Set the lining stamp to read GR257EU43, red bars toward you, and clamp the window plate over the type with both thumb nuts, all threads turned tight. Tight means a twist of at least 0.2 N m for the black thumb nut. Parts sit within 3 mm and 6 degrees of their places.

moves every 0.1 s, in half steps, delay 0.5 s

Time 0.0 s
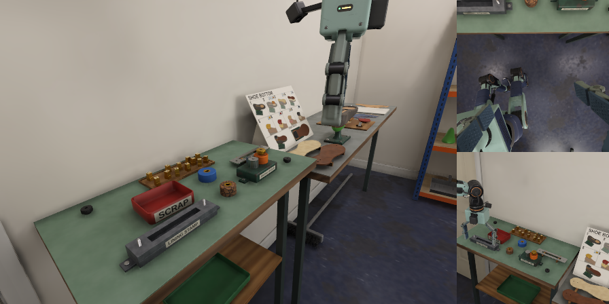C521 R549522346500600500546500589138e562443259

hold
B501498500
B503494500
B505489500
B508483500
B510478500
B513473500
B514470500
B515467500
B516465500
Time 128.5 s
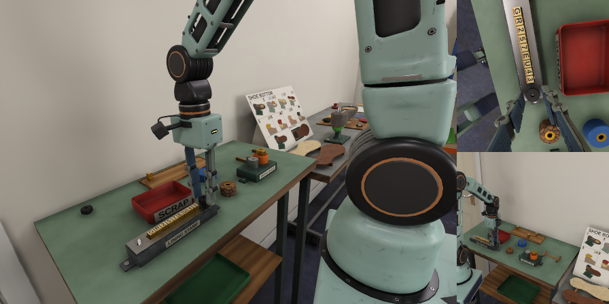C521 R486568365500600500414500551034e540444322

R500500500501464502500
hold
hold
hold
R500500500500526500466
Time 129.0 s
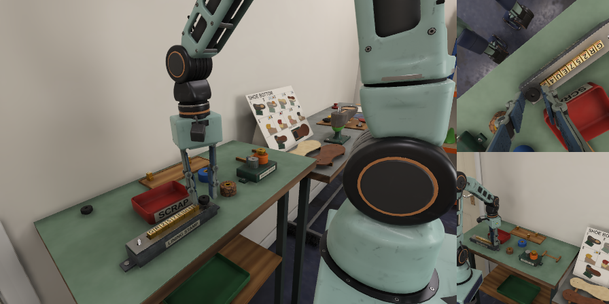C521 R486568365501600500416501446034e540444323

R500500500500554500500
R500500500500582500500
R500500500500606500500
R500500500500618500500
R500500500500616500500
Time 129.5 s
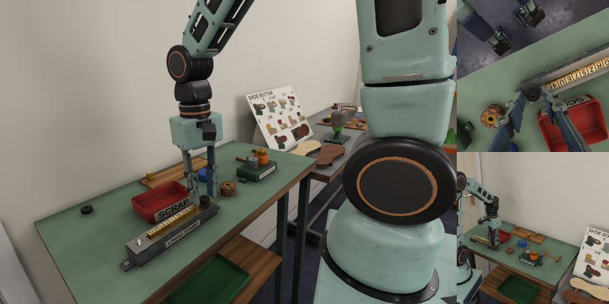C521 R486568365500600501420500440033e540444323

R500500500500618500500
R500500500500620500500
R500500500500618500500
R500500500500616500500
R500500500500616500500
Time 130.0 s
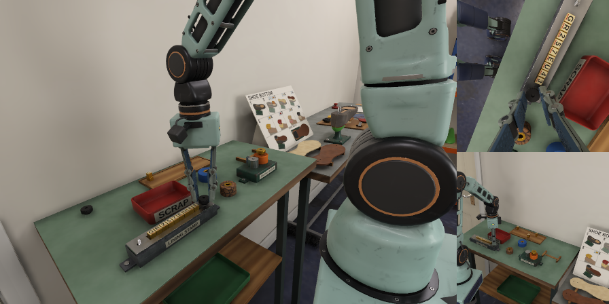C521 R486568365500600501403500525025e540444322

R500500500500618500500
R500500500501620502500
R500500500501618502500
R500500500500616500500
R500500500500618500500
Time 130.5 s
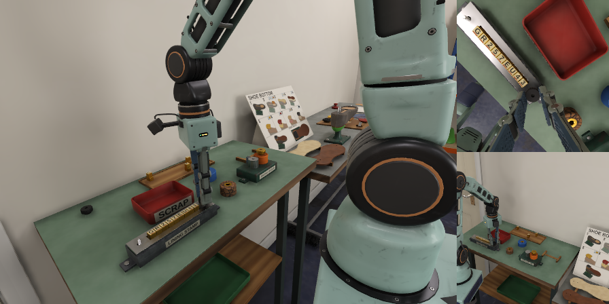C521 R486568365501600500470500595025e539444322

R500500500500618500500
R500500500500616500500
R500500500500620500500
R500500500500620500500
R500500500500618500500
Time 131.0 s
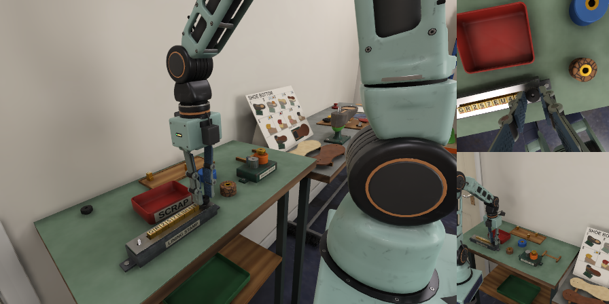C521 R486569365500600500580500560025e539444322

R500500500500618500500
R500500500500618500500
R500500500500620500500e496500491
R500500500500618500500
R500500500500614500500
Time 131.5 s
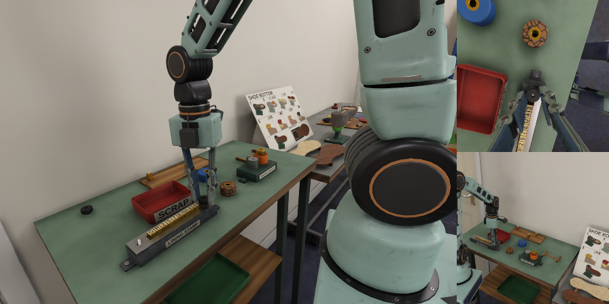C521 R486569365500600500589500454025e539444321

R500500500500592500500
R500500500500562500510
R500500500500512500508
R500500500500462500500
R500500500500420500500
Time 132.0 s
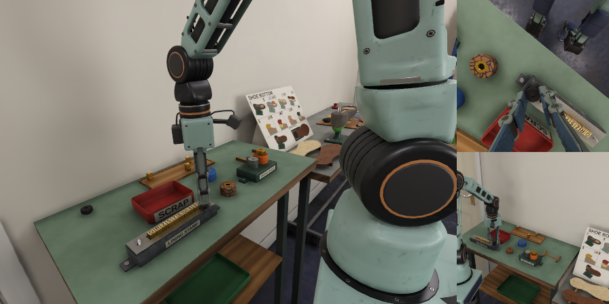C521 R486569365500600500498500400025e538444320

R500498500500396500500
R500498500500386500500
R500500500500384500500
R500500500500382500500
R500500500500384500500
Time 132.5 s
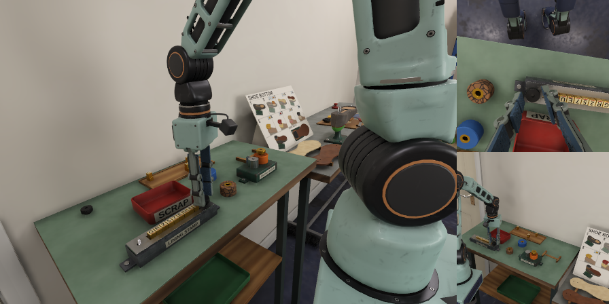C521 R486569365500600500483500402035e538444320

R500500500500384500500
R500500500500382500500
R500500500500386500500
R500500500500384500500
R500500500500384500500
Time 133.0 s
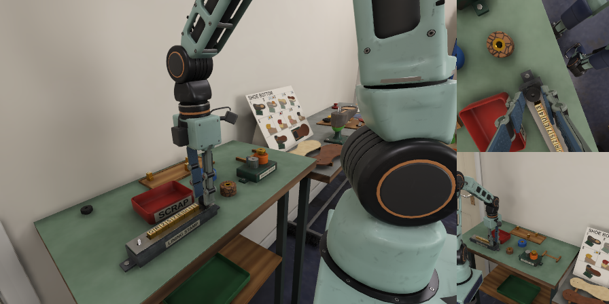C521 R486568365500600500572500430033e538444321

R500500500500384500500
R500500500500382500500
R500500500500384500500
R500500500500384500500
R500500500500384500500
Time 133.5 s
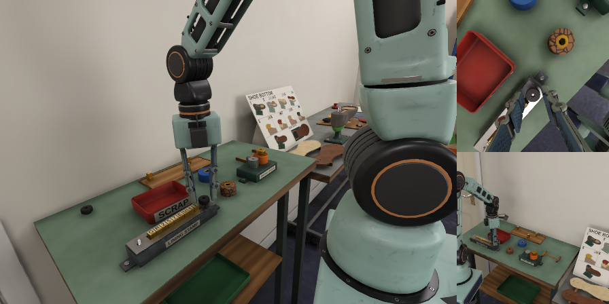C521 R486568365500600500595500532033e539444321

R500500500500384500500
R500500500500388500500
R500500500500410500500
R500500500500436500500
R500500500500466500500
